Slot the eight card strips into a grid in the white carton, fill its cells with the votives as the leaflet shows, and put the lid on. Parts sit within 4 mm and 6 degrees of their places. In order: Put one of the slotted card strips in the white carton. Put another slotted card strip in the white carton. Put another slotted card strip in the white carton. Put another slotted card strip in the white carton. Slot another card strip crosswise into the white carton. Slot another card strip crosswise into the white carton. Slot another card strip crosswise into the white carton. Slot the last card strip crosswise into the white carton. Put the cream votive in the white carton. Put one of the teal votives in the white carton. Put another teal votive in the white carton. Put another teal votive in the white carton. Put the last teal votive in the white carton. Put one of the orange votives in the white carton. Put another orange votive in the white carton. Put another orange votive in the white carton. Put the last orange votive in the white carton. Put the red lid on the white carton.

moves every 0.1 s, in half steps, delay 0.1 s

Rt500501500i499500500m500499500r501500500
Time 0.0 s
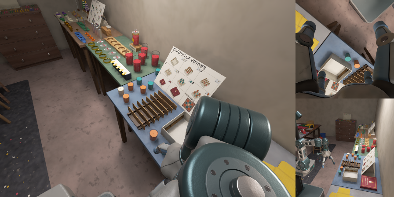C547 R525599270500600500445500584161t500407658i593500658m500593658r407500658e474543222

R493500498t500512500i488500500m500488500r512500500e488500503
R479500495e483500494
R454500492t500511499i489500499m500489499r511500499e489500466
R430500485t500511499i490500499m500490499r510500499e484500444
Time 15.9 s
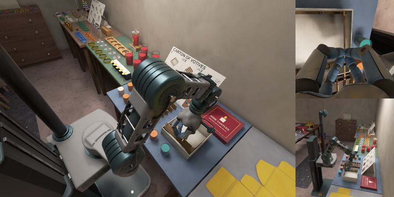C547 R546648329475595481403477513005t500488656i511500656m500511656r488500657e509549308

R499520498
R500514500500500500500
R500510500
R500506500
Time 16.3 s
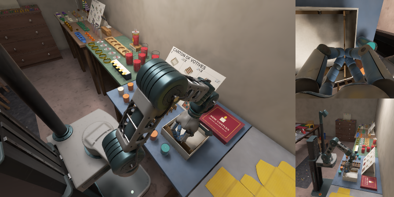C547 R546653329475595481404477513005t500488656i511500656m500511656r488500657e511550310

hold
hold
Rt500508496i484501491m500484491r516501491
Rt500503499i495500497m500494497r506500497
Rt500499500i501500500m500501500r499500500
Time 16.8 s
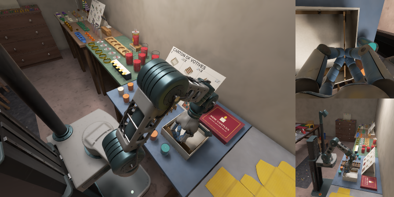C547 R546654329475595481404477513005t500488656i511500656m500511657r488500657e511551310

Rt500497500i503500500m500503500r497500500
Rt500495500i504500500m500505500r495500500
Rt500493500i507500500m500507500r493500500
Ri507500500m500507500r494500500
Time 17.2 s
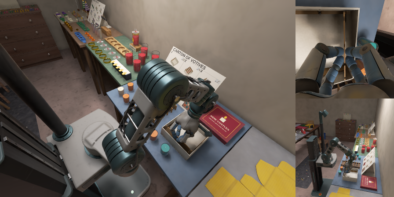C547 R546654329475595481404477513014t500483657i515500657m500516657r484500657e511551310

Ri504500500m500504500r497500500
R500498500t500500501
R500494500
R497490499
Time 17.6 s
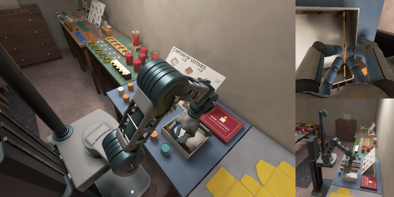C547 R546653329475595482404477513023t500479657i520500657m500521657r480500657e511551310

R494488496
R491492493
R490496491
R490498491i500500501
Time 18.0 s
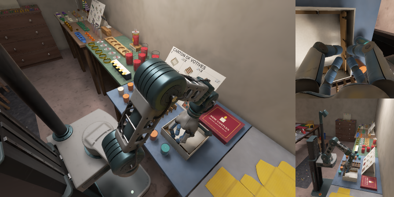C547 R544651328475595482403478513022t500480658i520500657m500521657r480500657e509550309

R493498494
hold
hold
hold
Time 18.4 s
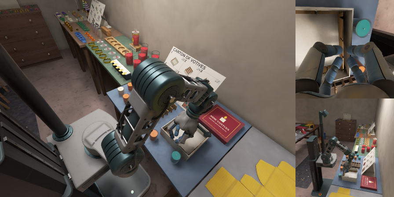C547 R543651327475595481403477513022t500480658i520500657m500521657r480500657e508549308

R498488501t500499500i503500501r499500501
R497476503
R484466513506502498500t500499500i502500500r499500500
R467464526512502497500i500500499
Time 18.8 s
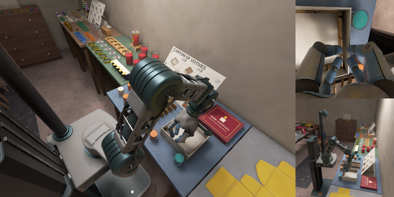C547 R542648327475595482403478513023t500479658i522500658m500521657r479500658e507548307

R444476544516502496500
R428492558519502493500
R419498568515502490500
R416498570510502487500
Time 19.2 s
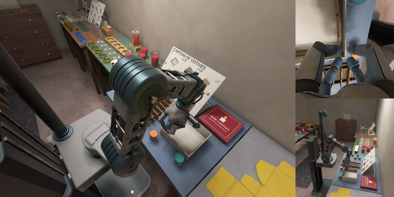C547 R531644338481598493402482513023t500479658i522500657m500521657r479500657e497545302

R415500572507502486500
R415500572507502484500
R414500571505502485500
R416502570506502487500
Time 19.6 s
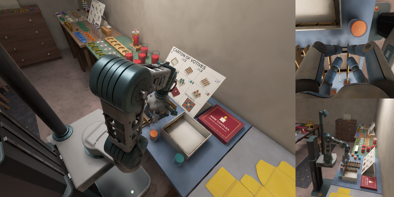C547 R513644354492600497401493513023t500479658i521500657m500521657r479500657e490543300

R422506565505502490500
R430512558503502492500e502500538
R450514541
R468512523
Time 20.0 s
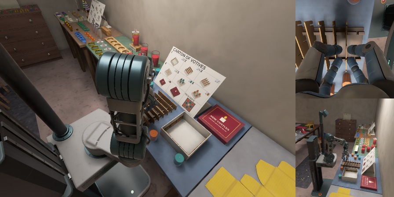C547 R498646367500600500401500515023t500479658i521500657m500521657r479500657e490543305

R488506513
R498502505500500500500
hold
hold
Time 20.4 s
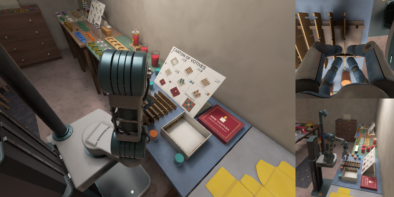C547 R495647369500600500401501515023t500479658i521500657m500521657r479500657e490543309

R501514497
R501526497501498502500
R501538497
R501544497
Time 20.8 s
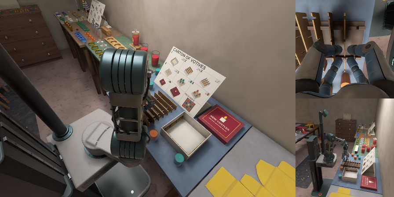C547 R496650369500600500401500514023t500479658i521500657m500521657r479500657e490543310

R499538498
R500526500
R500512500
R502504499
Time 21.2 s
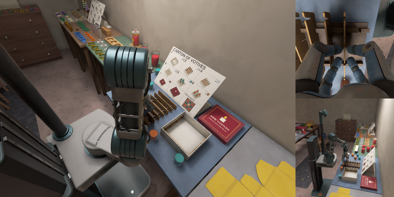C547 R496658369500600500401500514023t500479658i521500657m500521657r479500657e491544316

hold
R500500500
Rt500505500i496500500m500496500r504500500
hold
Rt500505499i496500500r505500500
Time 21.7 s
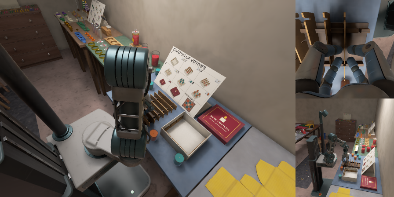C547 R496658369500600500401500514021t500480658i521500657m500520657r479500657e491544316

Rt500505499i496500500m500496500r505500500
Rt500505500i496500500m500496500r505500500
Ri496500500m500496500r505500500
Rt500499500i495500500m500496500r505500500
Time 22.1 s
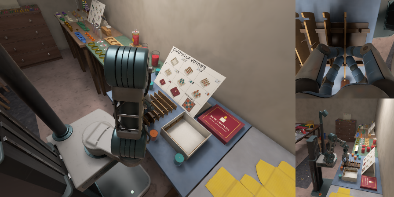C547 R496658369500600500401500514010t500487657i516500657m500516657r485500657e491544316

Rt500501500i499500500m500499500r501500500
Rt500507496i492500495m500492495r508500495
Rt500513494i484500490m500484491r516500490
R500498500t500515491i478500486m500478486r522500486
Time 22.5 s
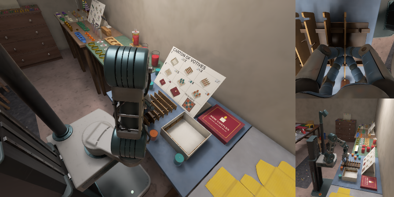C547 R496658369500600500401500514008t500488657i514500658m500514657r487500658e491544316

R500488500t500514492i480500488m500480488
R500474500
R500456500r520500488
R502440499
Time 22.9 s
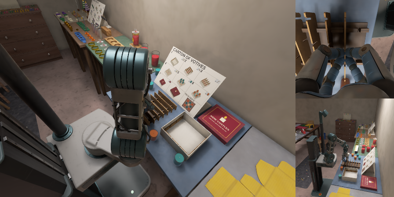C547 R496655369500600500401500514004t500489656i512500656m500512656r489500656e491544314

R505432496
R514434492
R535456480
R558478466500498500500
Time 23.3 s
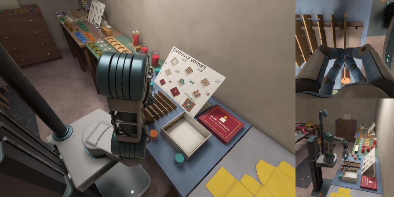C547 R497642368500600501401500514004t500489656i512500656m500512656r489500656e490542305

R577494455
R587498448
R590500445
R590500445499498498500
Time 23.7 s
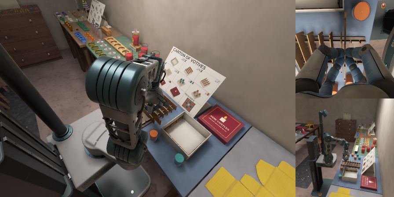C547 R512639359499600501401499513004t500489656i512500656m500512656r489500656e488542298

R591500447
R593500446497498499500
R593500446
R591502447499498498500
